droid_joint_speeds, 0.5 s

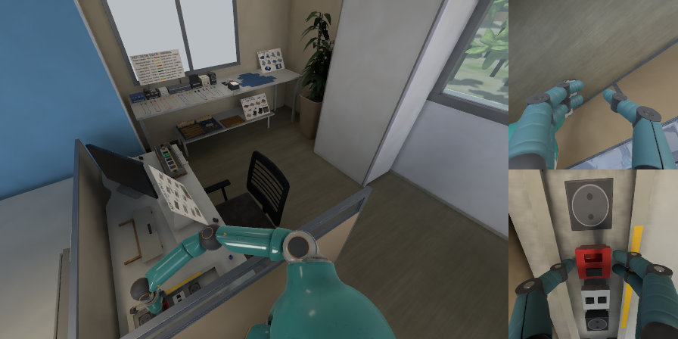R joints 82 35 -83 56 -92 71 -86, 577 -165 782, 0 -1 -100, 58 -82 1, 56, tips 0 -37 146, 12 36 146, -12 36 146. L joints 95 107 -71 100 -71 100 11, 371 484 1117, 1 1 -100, 100 -9 0, 28, tips 0 23 145, 12 -23 147, -12 -23 147. Torso joints 477. Base. Camera 146 98 1815, 6 -75 -66, -100 -5 -3

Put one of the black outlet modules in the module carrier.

[0.00, 0.00, 0.00, 0.00, 0.00, 0.00, 0.00, 0.76, 0.000, 0.020, 0.000, 0.000, -0.018, 0.000, 0.000, -0.018, 0.000, 0.00, 0.00, 0.00, 0.00, 0.00, 0.00, 0.00, 0.77, 0.000, 0.000, 0.000, 0.000, 0.000, 0.000, 0.000, 0.000, 0.000, 0.000, 0.000, 0.000, 0.000]
